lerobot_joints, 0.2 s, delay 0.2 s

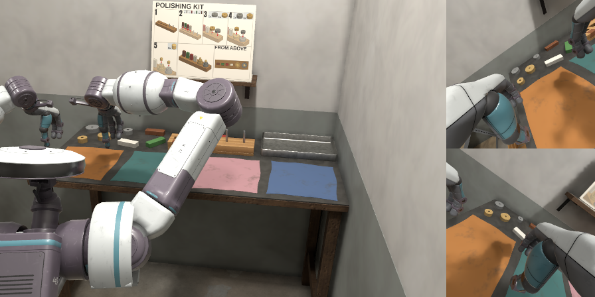R joints 3 144 64 112 90 -76 83, 772 -85 922, 0 0 -100, 98 -19 0, 62, tips 21 17 153, 30 99 155, 6 99 154. L joints 147 48 -74 108 77 -87 48, 809 146 910, -1 1 -100, -98 20 1, 62, tips 22 -17 153, 30 -99 155, 6 -99 154. Torso joints 96. Base. Camera -729 -361 1582, 90 -9 -43, -9 -100 3
{"right_j1.pos": 3.3, "right_j2.pos": 143.8, "right_j3.pos": 64.4, "right_j4.pos": 111.5, "right_j5.pos": 89.7, "right_j6.pos": -75.6, "right_j7.pos": 82.6, "right_grip.pos": 52, "right_thumb_x.pos": 21.5, "right_thumb_y.pos": 16.8, "right_thumb_z.pos": 153.1, "right_index_x.pos": 29.7, "right_index_y.pos": 99.4, "right_index_z.pos": 154.9, "right_middle_x.pos": 5.9, "right_middle_y.pos": 99.1, "right_middle_z.pos": 154.3, "left_j1.pos": 147.3, "left_j2.pos": 47.7, "left_j3.pos": -74.1, "left_j4.pos": 107.7, "left_j5.pos": 77.4, "left_j6.pos": -86.9, "left_j7.pos": 48.0, "left_grip.pos": 52, "left_thumb_x.pos": 21.6, "left_thumb_y.pos": -17.1, "left_thumb_z.pos": 153.2, "left_index_x.pos": 29.7, "left_index_y.pos": -99.2, "left_index_z.pos": 154.9, "left_middle_x.pos": 6.0, "left_middle_y.pos": -99.4, "left_middle_z.pos": 154.5, "t1.pos": 96.4, "forward.pos": 0.0, "left.pos": 0.0, "turn_left.pos": 0.0}

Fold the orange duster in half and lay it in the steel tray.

{"right_j1.pos": -4.1, "right_j2.pos": 146.1, "right_j3.pos": 68.3, "right_j4.pos": 109.9, "right_j5.pos": 84.5, "right_j6.pos": -77.7, "right_j7.pos": 86.4, "right_grip.pos": 52, "right_thumb_x.pos": 21.5, "right_thumb_y.pos": 16.1, "right_thumb_z.pos": 153.2, "right_index_x.pos": 29.7, "right_index_y.pos": 99.6, "right_index_z.pos": 154.9, "right_middle_x.pos": 5.9, "right_middle_y.pos": 98.9, "right_middle_z.pos": 154.6, "left_j1.pos": 144.8, "left_j2.pos": 47.0, "left_j3.pos": -75.4, "left_j4.pos": 106.3, "left_j5.pos": 74.5, "left_j6.pos": -83.5, "left_j7.pos": 47.1, "left_grip.pos": 52, "left_thumb_x.pos": 21.8, "left_thumb_y.pos": -16.7, "left_thumb_z.pos": 153.3, "left_index_x.pos": 29.6, "left_index_y.pos": -99.4, "left_index_z.pos": 154.9, "left_middle_x.pos": 6.0, "left_middle_y.pos": -99.7, "left_middle_z.pos": 154.5, "t1.pos": 96.3, "forward.pos": 0.0, "left.pos": 0.0, "turn_left.pos": 0.0}
